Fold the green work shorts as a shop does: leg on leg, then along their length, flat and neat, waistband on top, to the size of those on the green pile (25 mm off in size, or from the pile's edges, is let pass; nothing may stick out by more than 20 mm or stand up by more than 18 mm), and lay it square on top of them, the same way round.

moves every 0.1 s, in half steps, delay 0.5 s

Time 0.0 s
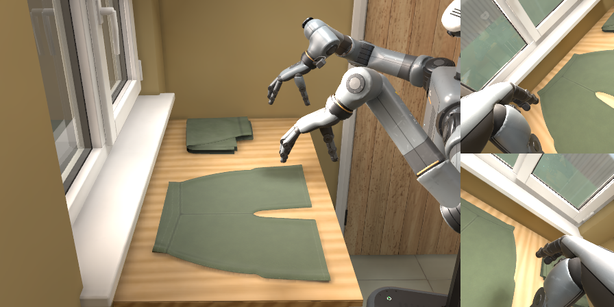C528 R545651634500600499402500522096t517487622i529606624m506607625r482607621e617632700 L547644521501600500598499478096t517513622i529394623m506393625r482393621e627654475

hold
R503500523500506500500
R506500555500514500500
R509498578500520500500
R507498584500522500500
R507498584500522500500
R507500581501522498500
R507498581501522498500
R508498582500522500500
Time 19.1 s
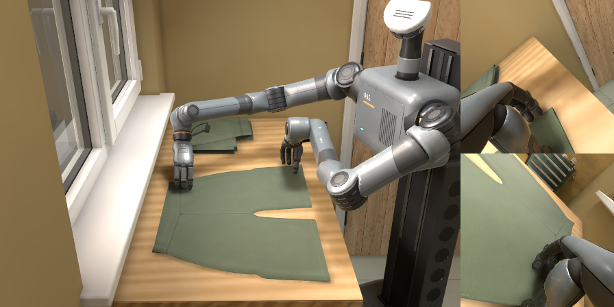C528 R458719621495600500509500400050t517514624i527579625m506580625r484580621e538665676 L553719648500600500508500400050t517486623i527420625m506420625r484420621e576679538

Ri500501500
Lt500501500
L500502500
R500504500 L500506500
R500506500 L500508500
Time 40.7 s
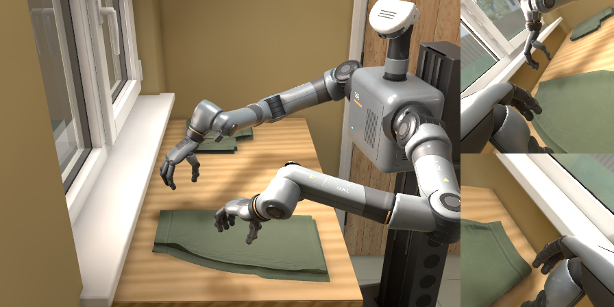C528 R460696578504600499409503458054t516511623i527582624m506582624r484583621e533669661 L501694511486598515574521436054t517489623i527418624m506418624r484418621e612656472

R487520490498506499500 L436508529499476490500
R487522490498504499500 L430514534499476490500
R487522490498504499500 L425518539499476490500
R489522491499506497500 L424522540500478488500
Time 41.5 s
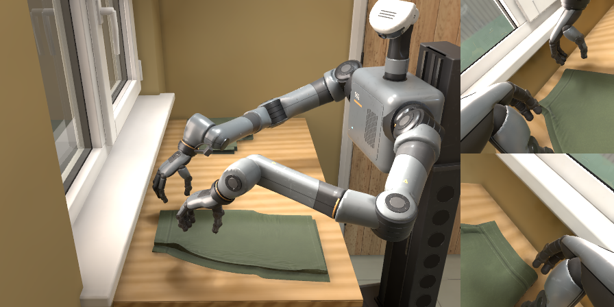C528 R454705573507600495406505466054t516511623i527582624m506582624r484583621e533670652 L476696522497600508594506466054t517489623i527418624m506418624r484418621e584662483

R493518493500504500500 L454538514499490495500
R494518491500504500500 L463544510500490496500
R493518493 L470550507499492497500
R494516494500502500500 L474550505499494497500
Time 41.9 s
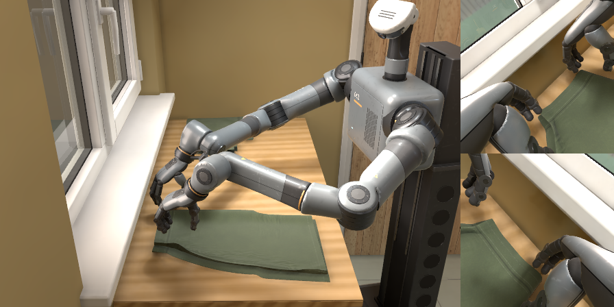C528 R452710571509599494405507469054t516511623i527582624m506582624r484583621e533670649 L461702530504600508598498480054t517489623i527418624m506418624r484418621e568663496

R497508498 L484532504
R499502502
hold
hold
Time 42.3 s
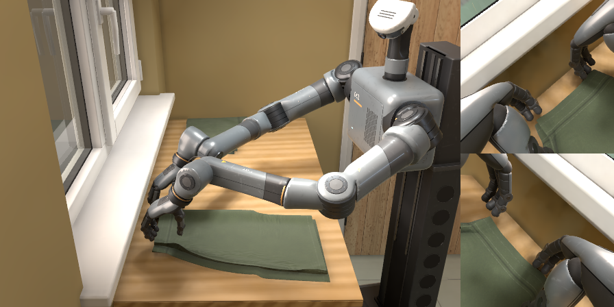C528 R450714570509599494404507472054t516511623i527582624m506582624r484583621e533670645 L452711533507599508599494487054t517489623i527418624m506418624r484418621e560663507

hold
hold
hold
R500500500
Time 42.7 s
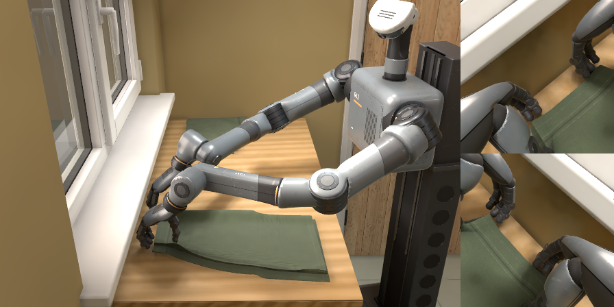C528 R450716569509599494404507472054t516511623i527582624m506582624r484583621e533670644 L450715533508599508599493488054t517489623i527418624m506418624r484418621e558663510

hold
R501500498
hold
hold
R496502500500502500500 L497502505497500501500
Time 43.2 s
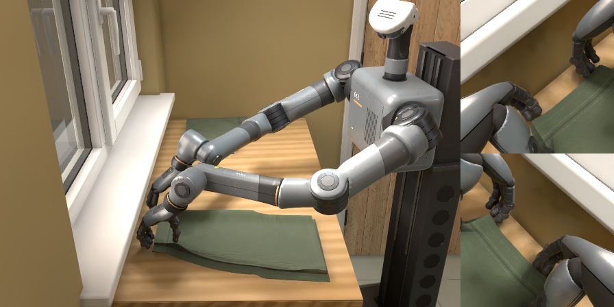C528 R450716569509599494404507472054t516511623i527582624m506582624r484583621e533671644 L450715533508599508599493488054t517489623i527418624m506418624r484418621e558664510

R492504498502504501500 L493504507
R492506498502504501500 L492508509
R493508496502504501500 L495510509
R497510498502504501500 L497510505
R498510499500504500500 L499512502499500502500
R500514500 L502514501
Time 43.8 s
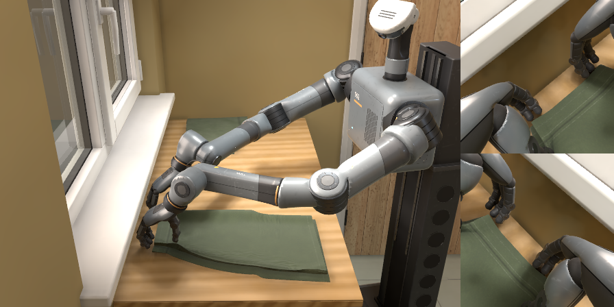C528 R449716569509599494404507474054t516511623i527582624m506582624r484583621e533670643 L449716534508599507599493488054t517489623i527418624m506418624r484418621e558663511

R501514498499502502500 L502514501
hold
hold
Rt500500501
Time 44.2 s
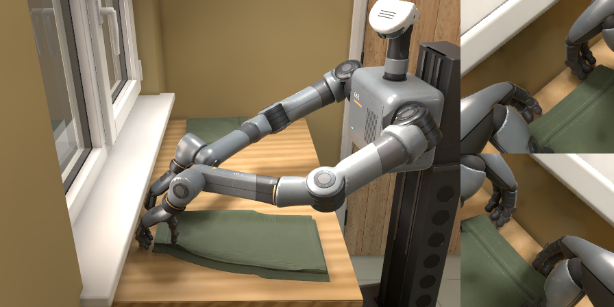C528 R448718569508600495403507477054t516511623i527582624m506582624r484583621e533670641 L448718535507600506599493488054t517489623i527418624m506418624r484418621e557664513

hold
Rt501500501m500501501
hold
hold
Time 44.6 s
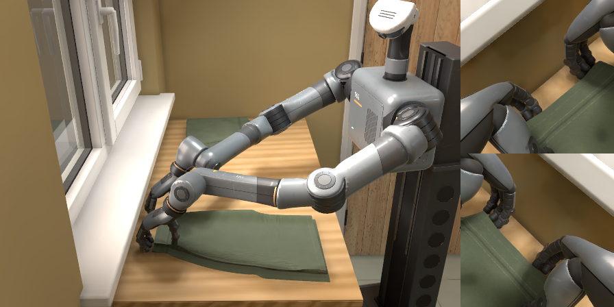C528 R448720568507600494403506477055t516511624i527582624m506582624r484583621e534671641 L449720535507600506599494488054t517489623i527418624m506418624r484418621e557665514

hold
hold
R500506500500500496500 L498504499
R500506500502500492500 L498506499
Rt500500499m500502500
hold
R502508501m500502501
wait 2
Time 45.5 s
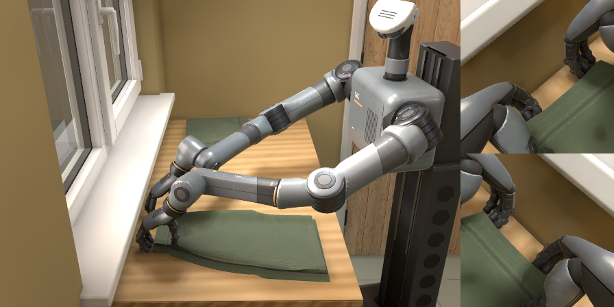C528 R448719568509599495403508477055t517511624i527582624m506582624r484583621e533670639 L449721535507600506599494488054t517489623i527418624m506418624r484418621e557665514

L498506499499500497500
L498508499
L500506500
Lm500499501
Lm500499501
Lm500498501
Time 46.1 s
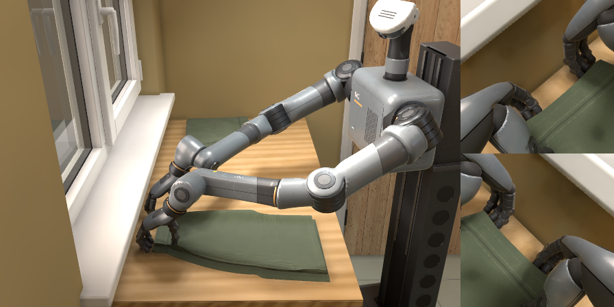C528 R448720568510599495403508477055t517511623i527582624m506582624r484583621e533670639 L449721535507600506599493488054t517489623i527418624m506418624r484418621e557665514

Rt500504501i500497501m500498501r500497500 Lt500496500i500503500m500502500r500503500
R502508501t500506500i500495500m500495500r500495500 L503506499t500494500i500505500m500505500r500505500
R506508501 L505506499
R508508502t500504500i500495500m500495500r500495500 L507506500t500496500i500505500r500505500
R508508502t500504500i500495500m500495500r500495500 L508506498t500496500i500505500m500504500r500505500
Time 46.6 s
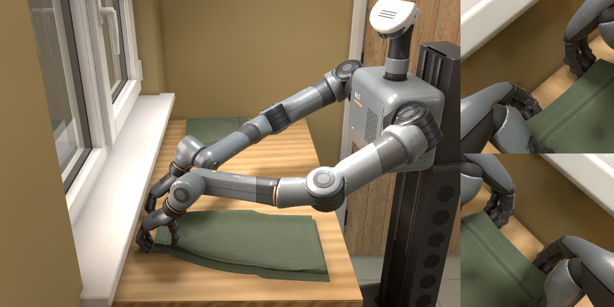C528 R448719568510599495403508477055t517511623i527582624m506583624r484583621e533670639 L448721535508600506599493488054t517489623i527418624m506418624r484418621e557665515

R508508502r500495500 L508506498m500504500r500505500
R508508502t500504500i500495500m500496500r500495500 L507506500t500496500i500504500m500504500r500505500
R508508502i500495500m500496500r500495500 L507506500i500505500m500504500r500505500
R508508502t500504500i500495500m500496501r500495500 L508506498t500496500m500504501r500505500
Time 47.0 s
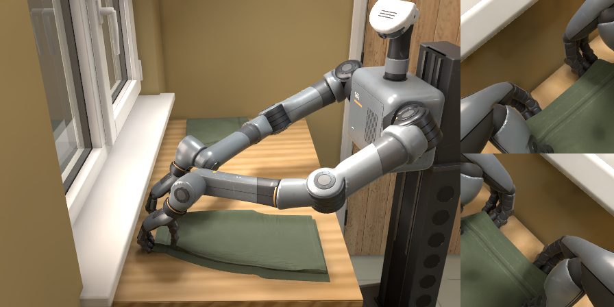C528 R449720568510599495403508477045t517516623i526577625m506579624r485578621e533670640 L449721535508600506599493488045t517484623i526423624m506422624r485423621e558665513

R508508502t500504500i499495500m500496501r500495500 L508506498i500505500m500504501r500506500
R508508502t500504500i499495500m500496501r500495500 L508506498t500496500i500505500m500504500r501506500
R508508502t500504500i499494500m500495500r500495500 L508506498t500496500i500505500m500505500r501506500
R508508502t500504500i499494500m500495500r500495500 L508506498t500496500i499505500m500505500r501506500
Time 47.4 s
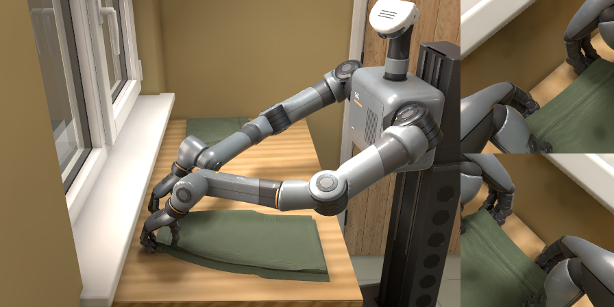C528 R450720569510599495403508477037t517520623i526572625m506575624r485571621e534671641 L451721535508600506599493488037t517480623i526427625m506426624r485429621e559666512

R508508502t500504500i499493499m500495500r500495500 L507506497t500496500i499506500m500505500r501506500
R507508504t500505500i499492499m500495500r500495500 L508506498t500496500i499506500m500505500r501506500
R507508504t500505500i499492499m500495500r500495500 L508506498t500496500i499507499m500505500r501506499
R507508504501500498500t500505500m500495500r500495500 L507506497t500496500i499507499m500505500r501506499e504496490
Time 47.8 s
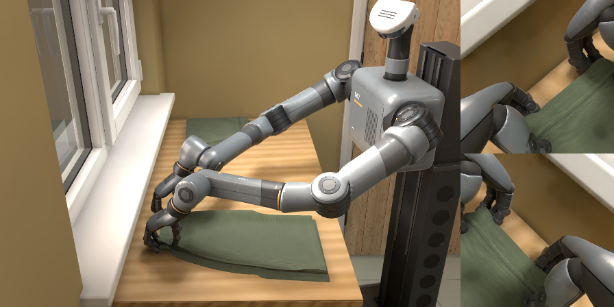C528 R452720569510599495403508477028t517524624i525567625m506570624r486566621e534672642 L452721535508600506599493488028t517476623i525432625m506431624r486436621e560667510

R505508503t500505500i499494500m500495500r500494500 Lt500496500i499507499m500505500r501506500
Rt500505500i499494500m500495500r501494500 Lt499496500m500505500
Rt500506500i500497500m500495500r501494500 Lt499496500i499506500m500505500r500505500
Rt500507500i500499499m500494500r501494499 Lt499495500i499506500m500506500r500505500
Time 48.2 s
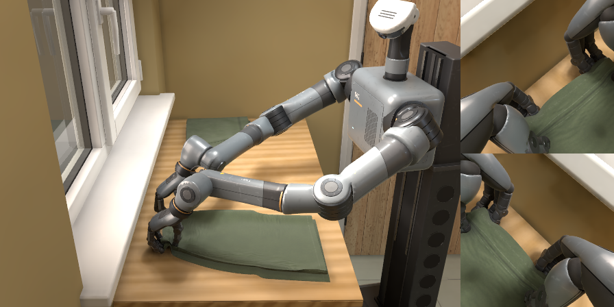C528 R453720569510599495403509477018t517528624i525560625m506564624r486560621e534673643 L454721535508600506599493488018t517471623i525437625m506437625r487443621e561667509

Rt500503499m500494499r501494499 Lt500499499i499507499m500506499
Rm500493499 Lt500499500i500503499m500507499
Rt500505499i500497499m500497499r500499500 Lm500508499
Rt501520494i499490496m500495497r500501500 Lm500507499
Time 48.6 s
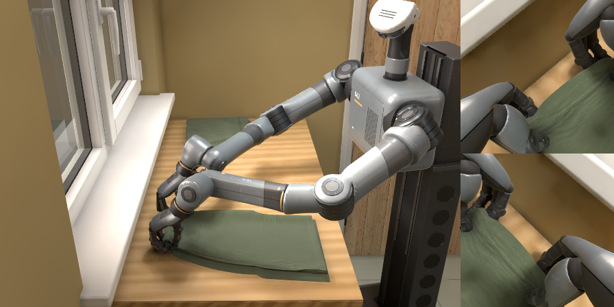C528 R454719569510599495403509477012t517530624i524558626m506559625r487553622e535673644 L454721535508600506599493488011t517469624i525441625m506442625r487449621e561666508

Rt503534487i499483493m500492495 Lt500490498i499508498m500504498
Rt505542480i498478490m500488494 Lt502475491i499516494m500507495
Rt505537481 Lt504463484i498523490m500511493
Lt505460481i498524489m500512493
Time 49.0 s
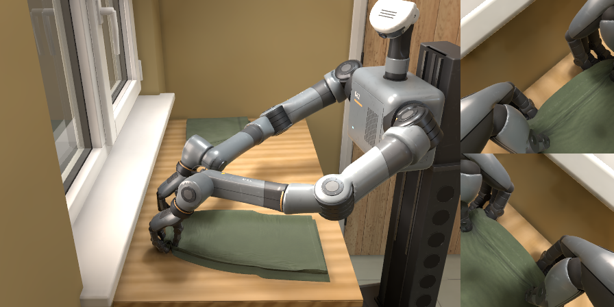C528 R454720569510599495403509477011t517530624i525558625m506556626r487549621e535673644 L454721535508600506599493488009t517471624i524443626m506446626r487453621e561666508

Lt505462482
hold
Ri498478490 L500510496t505462481i498525488m500513493
hold
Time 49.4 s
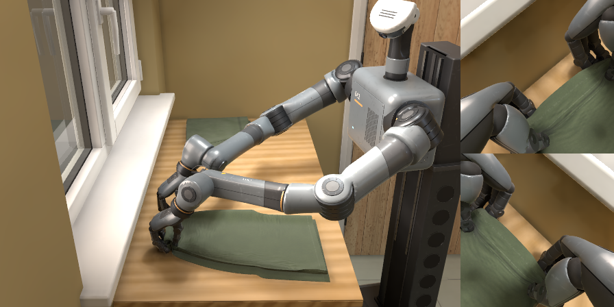C528 R454719569510599495403509477002t517538623i524557625m506557625r487550621e535673644 L454721535508600506599493488004t517467624i524446625m506448625r487453621e561666508

R498510503 L500508496
R498508503 L500506496t505461481
R497504505 L500504496
R499502506 L502500497i498525488
R500498504 L501496498m500514493
R500494504502500501500 L501494498499500502500
R502490504501500503500r500499500e496496514 L502490497
R505486503 L507484497i498525488
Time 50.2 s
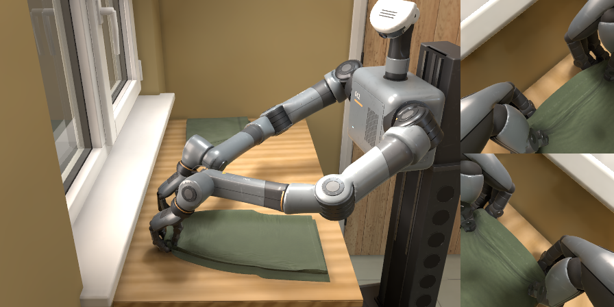C528 R454719569511599495403509477002t517538623i524557625m506557625r487550621e535673644 L454720535508599506599493488003t517467624i524446626m506448625r487453621e561666508

R508480502498500503500 L510478499501500503500
R512476503500500504500 L513476498
R515476502500500504500 L513474498501500503500i498525488
R512476503500500504500 L513474498
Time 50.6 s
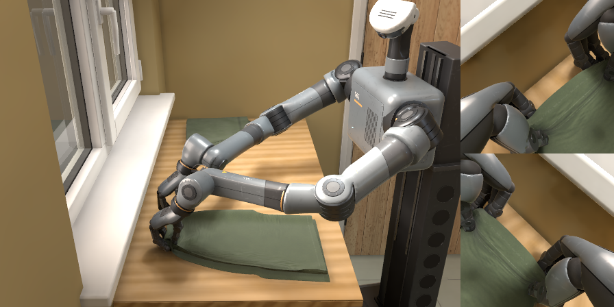C528 R454718569510599495403509477002t517538623i524556625m506557625r487550621e534673645 L454719535507600506599493488003t517467624i524447626m506449626r487453621e562666506

R511480502 L511478497499500502500
L507488497
R502498501500500500500
hold
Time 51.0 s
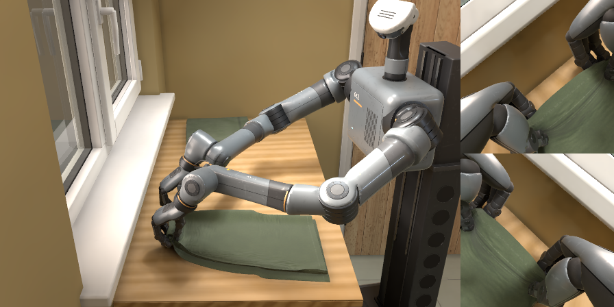C528 R456713569507600494403506477002t516538623i524556625m506557625r487550622e534673649 L456714535506600506599495488002t517467624i524447626m506449626r487453621e564666503

hold
R506488501499500502500 L507486500501500503500
R515476502 L514474499
R521470501501500503500 L520466498501500503500
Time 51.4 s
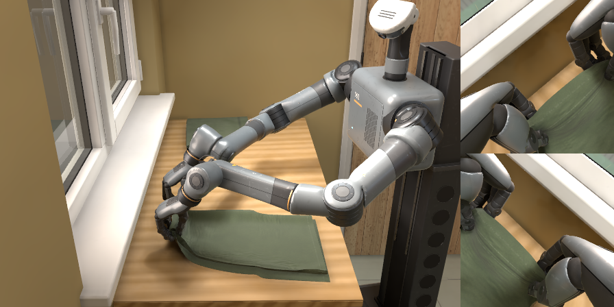C528 R458710569505600494403504478002t516538623i524556625m506557626r487550622e534673650 L458711535504600506599496488002t517467624i524447626m506449626r487453621e566666501

R521468501500500504500 L523466497501500503500
R522468502 L524466498501500503500
R523468500499500502500 L524466498500500504500
R525466501501500503500 L526464500
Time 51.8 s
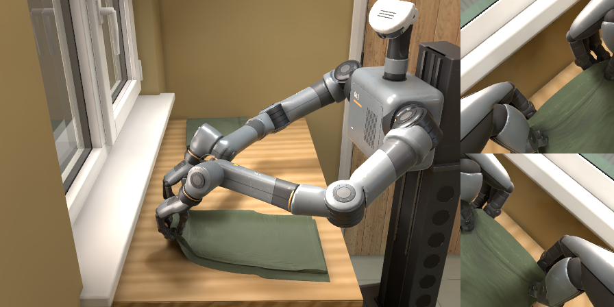C528 R459708569504600493403503478002t516538623i524556625m506557626r487550622e534673651 L459709535503600507599498488002t517467624i524447626m506449626r487453621e567666499

R528466501500498504500 L529464499501500503500
R531466500 L529462499501502503500
R532466501499500502500 L532464498500502504500
R532466501500500504500 L533464499500500504500
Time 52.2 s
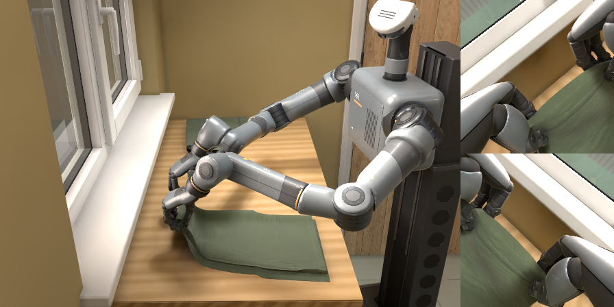C528 R464701569501600493403500478002t516538623i524556625m506557626r487550622e535674654 L464701535500600507599501488002t517467624i524447626m506449626r487453621e571665494

R535466500500500504500 L535466500501500503500e525486475
R537466501e498494511 L538464500501500503500
R538466500501500503500 L538464500501500503500
R538468500500500504500 L539466501501500503500
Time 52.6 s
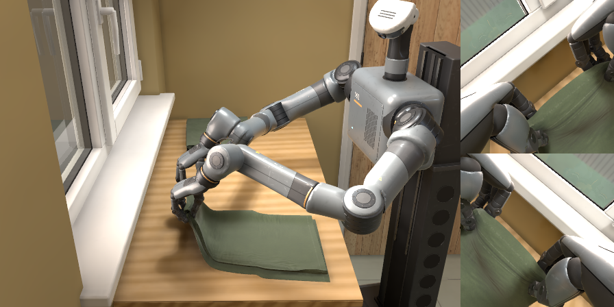C528 R470693569499600492403497477002t516538623i524556625m506557626r487550622e535674656 L470694534497600507599504488002t517467624i524447626m506449626r487453621e576664489

R539470501 L540468499501500503500
R541472502499500502500 L542470500501500503500
R541474502500500504500 L542472500500500504500
R539478501 L542478500500500504500t505461481
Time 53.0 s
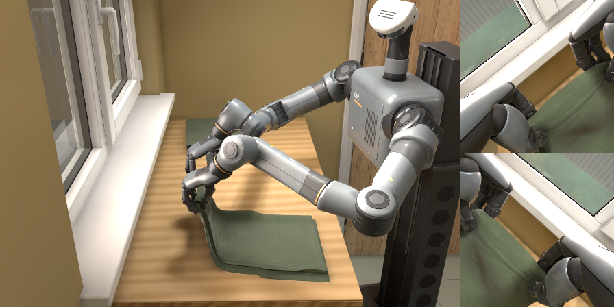C528 R478686569495600492403494477002t516539623i524556625m506557626r487550622e535673658 L478686535494600507599507488002t517467624i524447626m506449626r487453621e581661484

R540480499501500503500 L540480499501500503500
R542482500500500504500 L539482501501500503500i498526488
R542486500500498504500m500486493 L541484502501502503500
R539486501 L542484500501502503500m500515492
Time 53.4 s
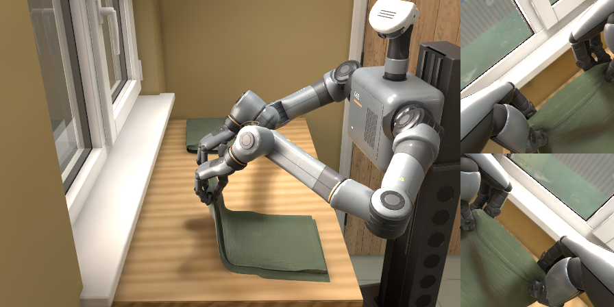C528 R486679570492599491403490478002t516539623i524556625m506557626r487550622e535674659 L487680535491599508599510488002t517466624i524447626m506449626r487453621e588660480

R539486501498500503500 L540486499500500504500t506460480i498525488
R539488501e499500502 L538490500500500504500
R538490502500500504500 L537490501501500503500
R535492500 L537492501501500503500
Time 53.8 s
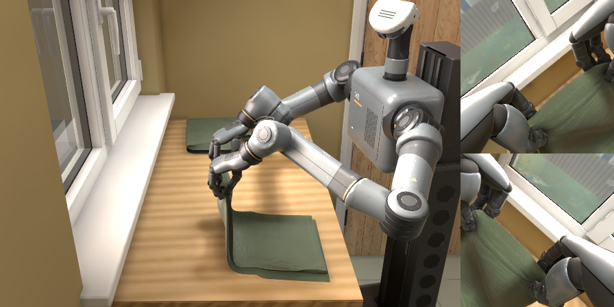C528 R495676569489599490403487477002t516539623i524556625m506557626r487550622e536675659 L495676535488599508598513488002t517467624i524448625m506449626r487453621e595658476

R531494500501500503500 L532494501501500503500
R519498500 L519496500
R507500500500500500500 L507498500
hold
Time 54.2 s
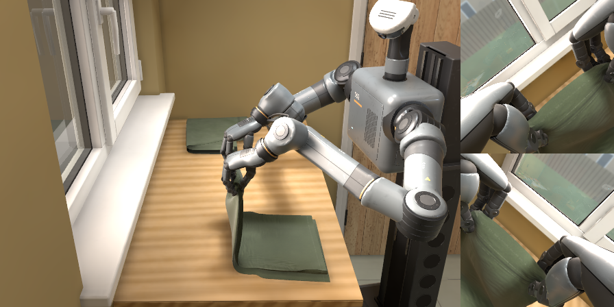C528 R503673570486598489404484478002t516539623i524556625m506557626r487550622e536676659 L504674535485599509598516488002t517467624i524448625m506449626r487453621e603656473

hold
hold
hold
hold
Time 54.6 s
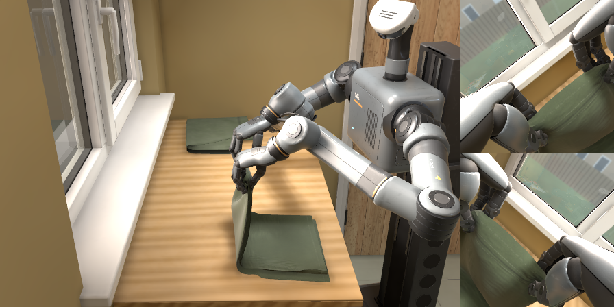C528 R508672569485598489404482478002t516539623i524556625m506557626r487550622e536676659 L508673535484598509598517488002t517467624i524448625m506449626r487453621e608655472

hold
hold
R499498502 L498500499
R497498501 L497498498 B499500501
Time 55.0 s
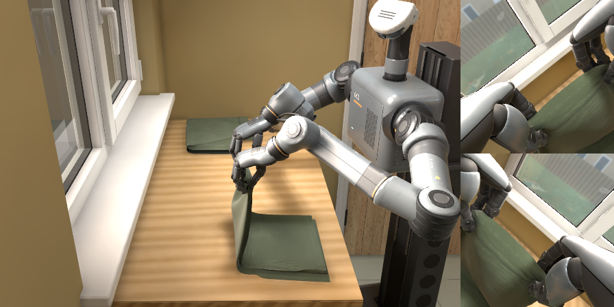C528 R508672569485598489404483478002t516539623i524556625m506557626r487550622e537676659 L508673535484598509598517488002t517467624i524448625m506449626r487453621e608655472

R496500500 L496498500 B497500501
R494500499 L494498499 B496500500
R494498499 L494498499 B495500500
R491498499 L491498499 B495500500
R487500499 L488500497 B494500500
R485500498 L486500496 B493500500
R485498498 L483498497 B491500500
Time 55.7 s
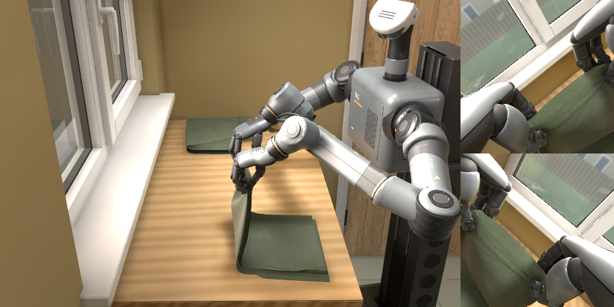C528 R508672569485598489404483478002t516539623i524556625m506557626r487550622e537676659 L508673534484598509598517488002t517467624i524448625m506449626r487453621e608655473

R483498497 L483498497 B490500500
R482498496 L483498497 B490500500
R480500497 L482498496 B490500501
R476500497 L475500494 B489500501
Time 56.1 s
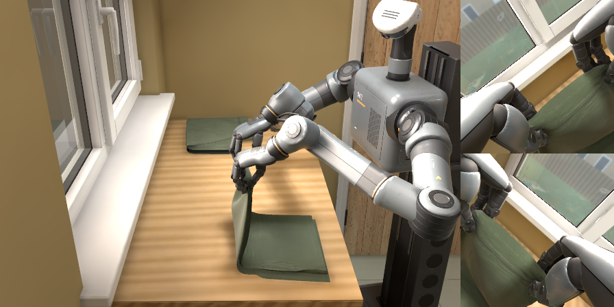C528 R507672569485598489404483478002t516539623i524556625m506557626r487550622e540676659 L508673534484598509598517488002t517467624i524448625m506449626r487453621e609656474

R474500496 L475500494 B487500500
R477498495 L477498495 B486500500
R477498495 L477498495 B486500500
R474498496 L473498495 B486500500
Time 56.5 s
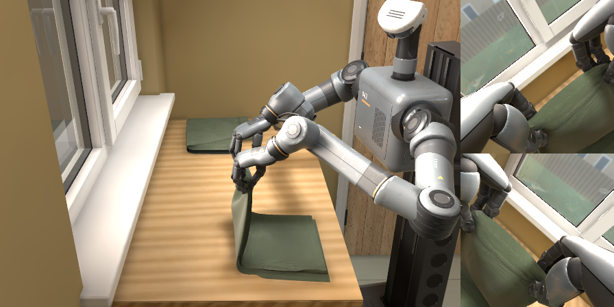C528 R508672569485598489404483478002t516539623i524556625m506557626r487550622e543675659 L508673535484598509598517488002t517467624i524448625m506449626r487453621e609656475

R470500496 L469500493 B486500500
R468500495 L469498493 B485500500
R470498496 L471498494 B484500500
R473498495e494486499 L473498495 B484500500
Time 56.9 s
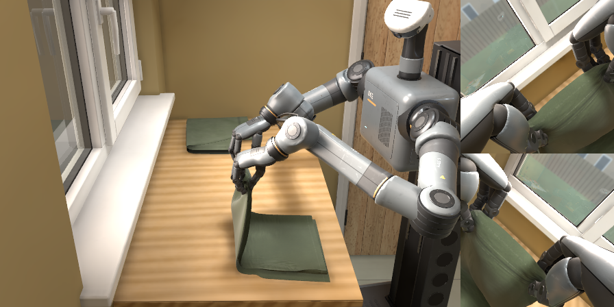C528 R508672569485598489404483478002t516539623i524556625m506557626r487550622e548673660 L508673535484598509598517488002t517467624i524448625m506449626r487453621e611657478

R470498496 L471498494 B483500500
R466500494 L467498492 B483500500
R466500494 L466500494 B483500500
R468498495 L467498492 B483500500
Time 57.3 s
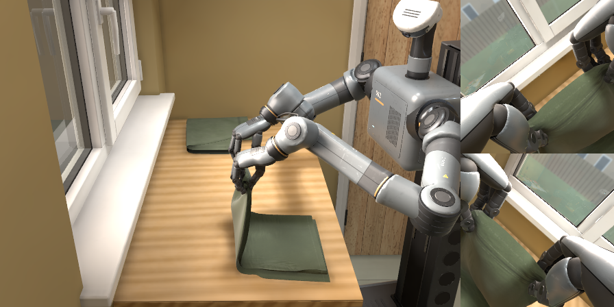C528 R507672569485598490404483478002t516539623i524556625m506557626r487550622e554672660 L508673534484598509598517488002t517467624i524448625m506449626r487453621e612658481

R468498495 L469498493 B483500500
R468498495 L469498493 B483500500
R468498495 L466498494 B483500500
R467500496 L466500494 B483500500
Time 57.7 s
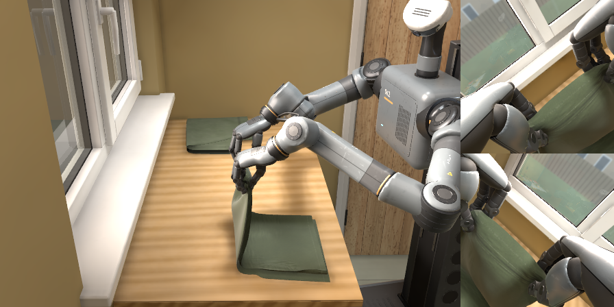C528 R508672569485598490404483477002t516539623i524556625m506557626r487550622e560669660 L508673535484598509598517488002t517467624i524448625m506449626r487453621e615658485

R467500496 L467498492 B483500500
R468498495 L469498493 B483500500
R468498495 L469498493 B484500500
R470500496 L472498492 B484500500
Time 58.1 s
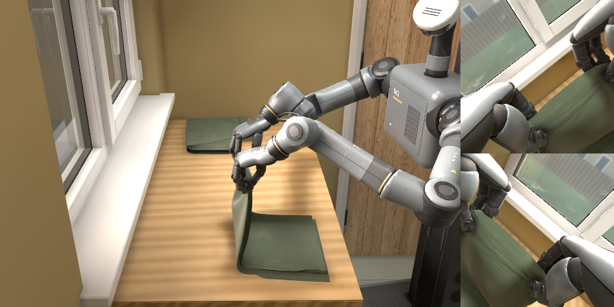C528 R508672569485598490404483477002t516539623i524556625m506557626r487550622e566667659 L508673535484598509598517488002t517467624i524448625m506449626r487453621e617658489

R470498496 L471498494 B484500500
R472498497 L471500494 B485500500
R473498495 L474498493e482488510 B486500500
R473500495 L474500493 B486500500
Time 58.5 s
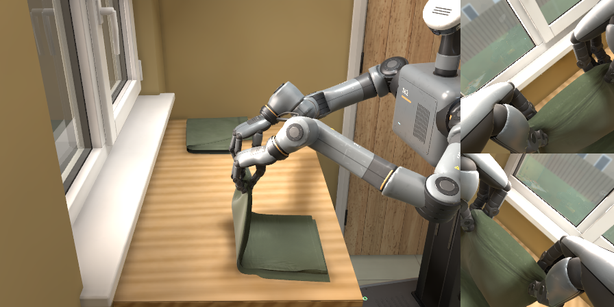C528 R508672569485598490404483477002t516539623i524556625m506557626r487550622e572665658 L508673535484598509598517488002t517467624i524448625m506449626r487453621e619657494

R474500496 L474498493 B486500500
R476498497 L475498494 B487500500
R478498498 L477498495 B488500500
R479498496 L480498495 B489500500
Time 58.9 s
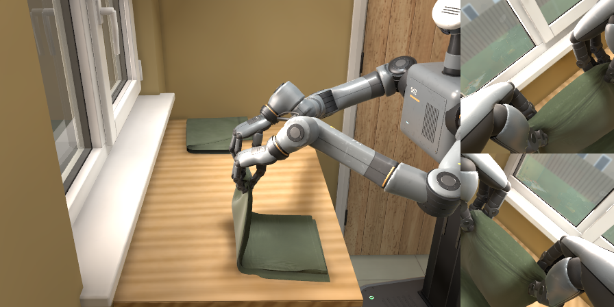C528 R508672570485598490404483477002t516539623i524556625m506557626r487550622e578662656 L508673535484598509598517488002t517467624i524448625m506449626r487453621e621656498

R479500496 L480500495 B489500500
R480500497 L483500494 B490500500
R484498500 L486498496 B491500500
R487498499e497488498 L486498496 B492500500
